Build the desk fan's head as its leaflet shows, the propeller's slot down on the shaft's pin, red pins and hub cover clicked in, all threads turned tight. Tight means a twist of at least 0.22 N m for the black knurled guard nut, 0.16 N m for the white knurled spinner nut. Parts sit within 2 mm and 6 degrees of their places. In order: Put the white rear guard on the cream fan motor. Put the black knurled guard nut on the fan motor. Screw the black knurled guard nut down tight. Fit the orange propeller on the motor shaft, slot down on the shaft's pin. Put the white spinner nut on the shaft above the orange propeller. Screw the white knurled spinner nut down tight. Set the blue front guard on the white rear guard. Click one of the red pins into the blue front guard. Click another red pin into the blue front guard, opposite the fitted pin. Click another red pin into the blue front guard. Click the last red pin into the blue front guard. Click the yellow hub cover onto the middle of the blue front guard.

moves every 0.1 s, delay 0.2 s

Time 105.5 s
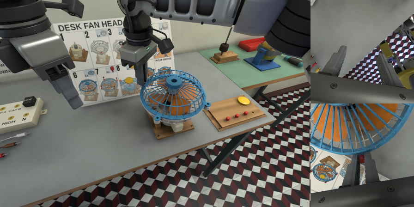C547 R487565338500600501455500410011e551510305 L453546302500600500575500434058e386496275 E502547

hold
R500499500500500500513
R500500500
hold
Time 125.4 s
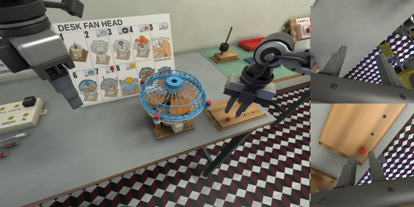C547 R563588324500600500590500456024e615525274 L453546301500600500575500434058e386496275 E502547

hold
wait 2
R500508499
R500516499
R500518499
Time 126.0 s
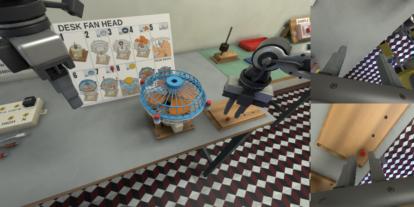C547 R563589324500600500590500456024e614526275 L453546301500600500575500434058e386496275 E502547

R500513500
R500507500
hold
hold
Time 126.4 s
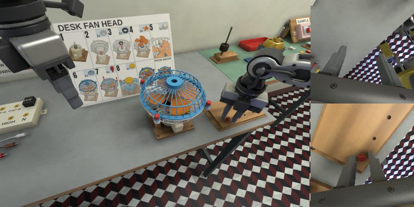C547 R563595324500600500590500456024e614528275 L453546301500600500575500434058e386496275 E502547

R500500500500500500476
hold
hold
hold
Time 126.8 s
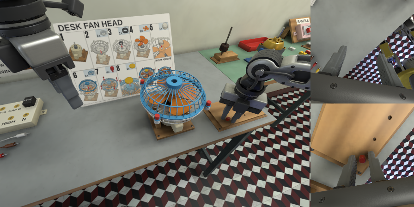C547 R563596324500600500590500456011e614528275 L453546301500600500575500434058e386496275 E502547

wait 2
R500492500
R499484501
R496476504e498488503 Le501500500
R491470508
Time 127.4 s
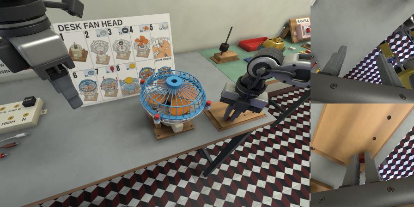C547 R563592324500600500590500456011e614527275 L453546301500600500575500434058e386496275 E502547

R484465514
R477463521
R475463525
R474464526
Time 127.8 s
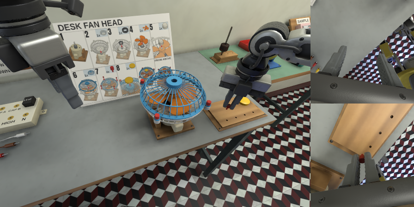C547 R556578330500600500590500456011e609521281 L453546302500600500575500434058e386495275 E502547

R472466525
R470467525
R465471524
R461477522500500500500
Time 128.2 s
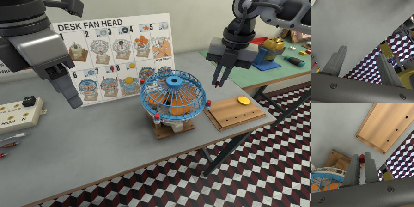C547 R545563341500600500590500456011e597515291 L453546301500600500575500434058e386495275 E502547

R460485518
R462492514e464493515
R470501509e473496510
R479508506
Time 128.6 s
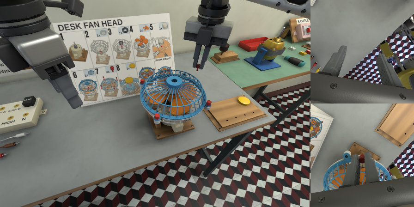C547 R530556348500600499590499456011e584511298 L453546301500600500575500434058e386495275 E502547

R490511503
R497511501
R500507500
hold
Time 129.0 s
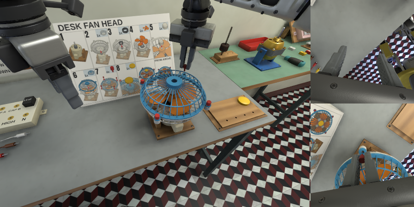C547 R522559350500600500590500456011e575511302 L453546301500600500575500434058e386495275 E502547

hold
hold
R501502500
R501503500
R500504499
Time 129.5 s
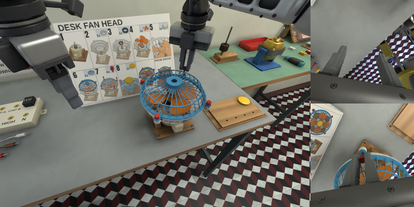C547 R522561350500600500590500456011e575512302 L453546302500600500575500434058e386495275 E502547

R500505499
R500506500
R500507500
R500509500
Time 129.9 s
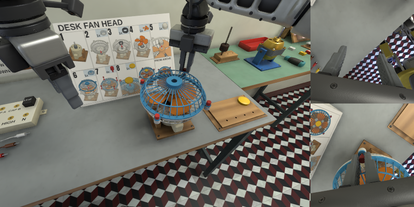C547 R523562350500600500590500456011e576513302 L453546302500600500575500434058e386495275 E502547

R500512500
R500513500
R500515500
R500512500
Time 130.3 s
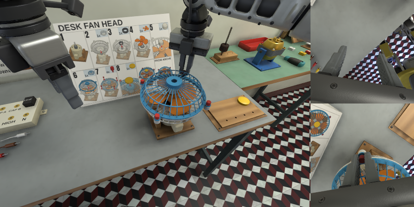C547 R523565350500600500590500456011e576514302 L453546302500600500575500434058e386496275 E502547

hold
R500508500
R500504500
R500501500
R500499500
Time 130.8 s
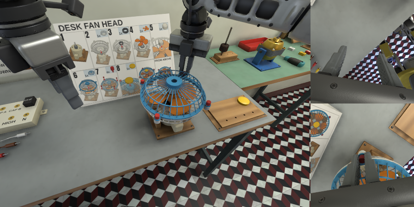C547 R523565350500600501590500456011e576515302 L453546302500600500575500434058e386496275 E502547

hold
hold
hold
R500499500500500500513
R500500500
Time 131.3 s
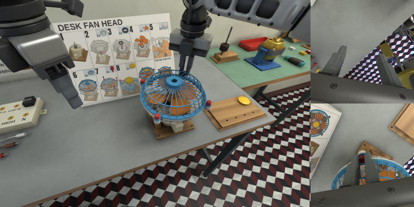C547 R523565350500600500590500456011e576514302 L453546302500600500575500434058e386495275 E502547

hold
hold
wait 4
R500492500
R502484500
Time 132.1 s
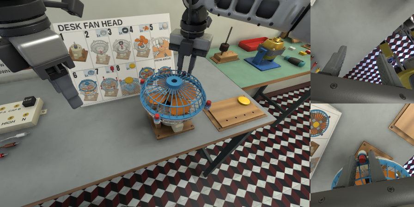C547 R523565350500600500590500456024e576514302 L453546301500600500575500434058e386495275 E502547

R511483500500502500500
R523488500500504500505
R538496499500506500500
R549504498500509500508
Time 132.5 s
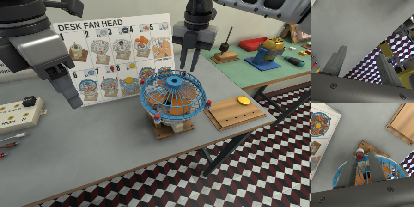C547 R527559350500600500588500453029e579512300 L453546302500600500575500434058e386495275 E502547

R554513498500512500500
R553519498500513500509
R551523497499513500500
R550525497500514500507e527509482
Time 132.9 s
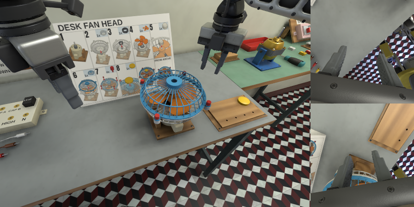C547 R549563349500600500580500440046e594515293 L453546301500600500575500434058e386496275 E502547

R549526497500514500500
R549526497500513500503
R549527498500512499500
R547527498500511499500
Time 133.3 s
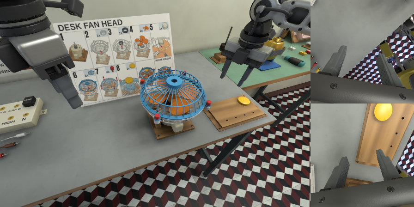C547 R570574348499600500566500425056e605520285 L453546302500600500575500434058e386495275 E502547

R538526498500508500500
R528524498500505500500
R515520500500503500500
R505516500
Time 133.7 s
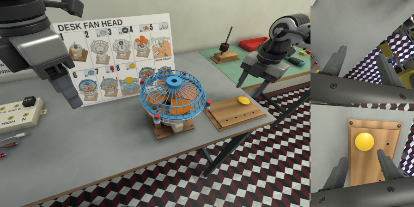C547 R586585347500600500556500417056e611524279 L453546301500600500575500434058e386495275 E502547

R500509500
hold
hold
hold
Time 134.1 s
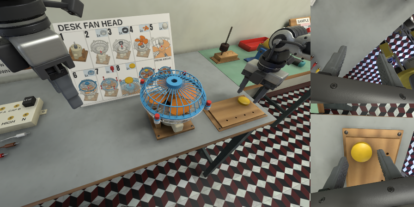C547 R588590347500600500555500417056e611526279 L453546302500600500575500434058e386495275 E502547

hold
R499508501
R499517501
R500518500
R500513500
R500506500
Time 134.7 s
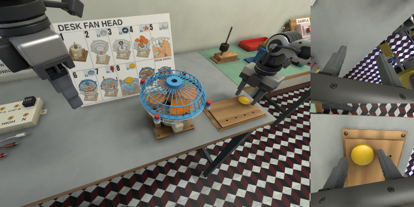C547 R588595347500600500555500417056e610528280 L453546301500600500575500434058e386495275 E502547

hold
R500500500
R500500500500500500460
R500500500500500500460
R500500500500500500460
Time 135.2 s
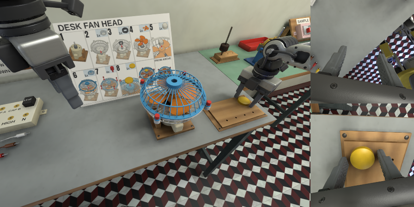C547 R588596347500600500555500417056e610529280 L453546302500600500575500434058e386495275 E502547

R500500500500500500490
R500500500500500500490
R500500500500500500490
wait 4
R500492500
R499482500
R492472498
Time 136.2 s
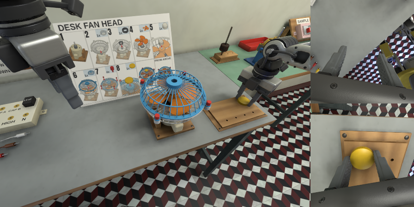C547 R588595347500600500555500417042e610528280 L453546301500600500575500434058e386495275 E502547

R484467495e500485500
R473464493e498481501
R464463491e496483503
R459464489
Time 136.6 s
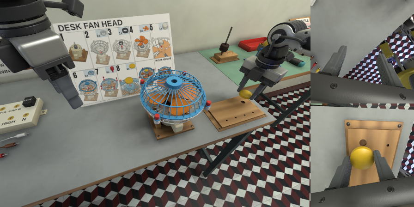C547 R583584346500600500555500417042e611525279 L453546302500600500575500434058e386496275 E502547

R457465488
R456468488
R456468488
R455469488
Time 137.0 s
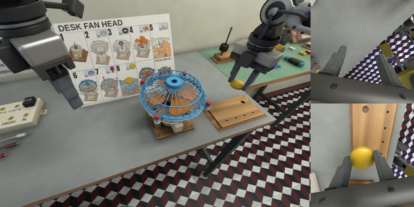C547 R563567341500600500555500417042e606517283 L453546302500600500575500434058e386496275 E502547

R454471488
R453473488e477482514
R452475487
R451477487
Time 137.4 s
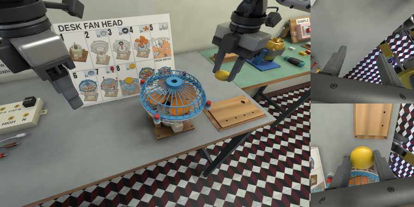C547 R544555336500600500555500417042e598510289 L453546301500600500575500434058e386496275 E502547

R450481487
R451486487
R454491487
R463499490
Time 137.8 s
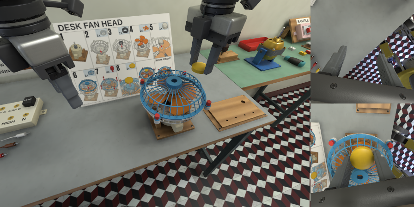C547 R523546330500600500555500417042e585504296 L453546302500600500575500434058e386495275 E502547

R474507493
R487512497
R496512499
R500508500
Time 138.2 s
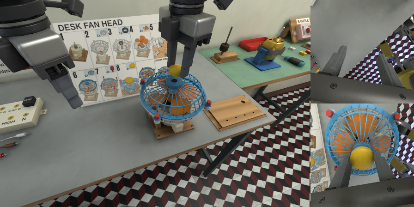C547 R511548327500600500555500417042e577503299 L453546301500600500575500434058e386495275 E502547

hold
hold
hold
R500502500
R500504500
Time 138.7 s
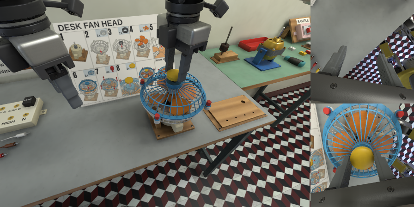C547 R511550327500600500555500417042e577504299 L453546302500600500575500434058e386495275 E502547

R500505500e501498499
R500505500
R501506500
R501510500
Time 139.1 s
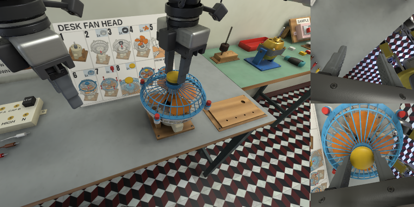C547 R511552327500600500555500417042e577504299 L453546302500600500575500434058e386495275 E502547

R500512500
R500513500
R500513500
hold
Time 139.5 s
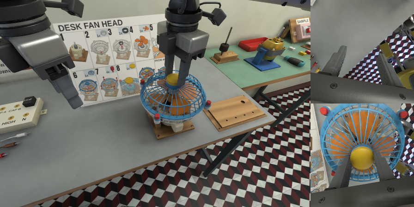C547 R511554327500600500555500417042e577505299 L453546302500600500575500434058e386496275 E502547

R500509500
R500504500
R500501500
R500499500
hold
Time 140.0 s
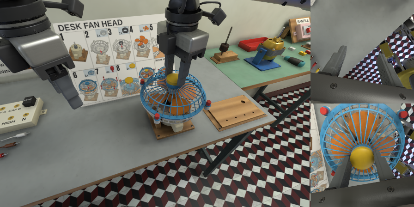C547 R511553327500600500555500417042e577505299 L453546301500600500575500434058e386495275 E502547

hold
R500499500500500500514
R500500500
hold
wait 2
